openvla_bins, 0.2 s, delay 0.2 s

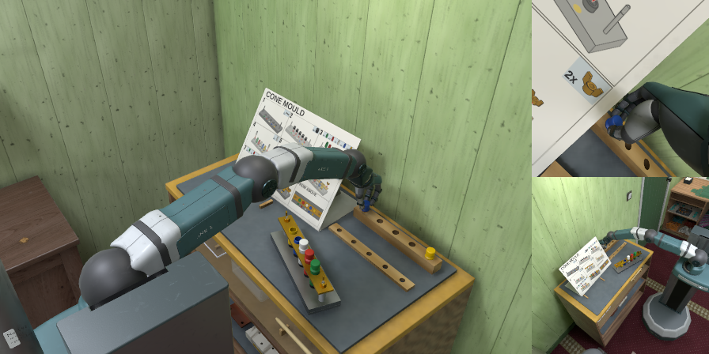R 295 76 1524, 2 80 60, 72 -43 54, 17, tips 15 30 124, 24 61 125, 6 62 125. Base. Camera 1918, -1 -80 -60

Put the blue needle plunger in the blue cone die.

109 125 108 128 128 128 4 128 128 128 128 128 128 128 128 127 128 128 128
